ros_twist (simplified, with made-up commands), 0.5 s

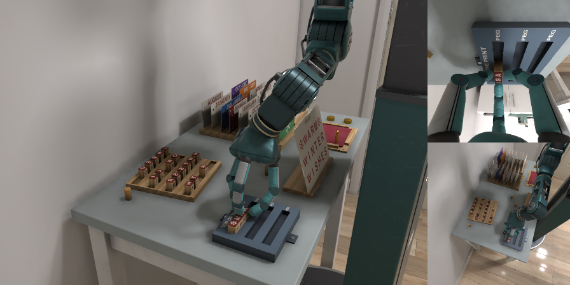R 88 335 47, -5 42 -90, -92 32 20, 23, tips 0 -21 152, 18 10 152, -15 9 151. Base. Camera -238 854 472, 55 -72 -43, -80 -60 -1

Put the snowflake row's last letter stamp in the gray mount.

twist: {linear: {x: 0.047, y: -0.027, z: 0.040}, angular: {x: 0.00, y: 0.00, z: 0.03}}
gripper: {position: 0.020}
thumb: {thumb_x: 0.000, thumb_y: 0.003, thumb_z: -0.001}
index: {index_x: -0.004, index_y: -0.003, index_z: -0.001}
middle: {middle_x: 0.002, middle_y: -0.002, middle_z: 0.000}
cmd_vel: {linear: {x: 0.000, y: 0.000}, angular: {z: 0.000}}
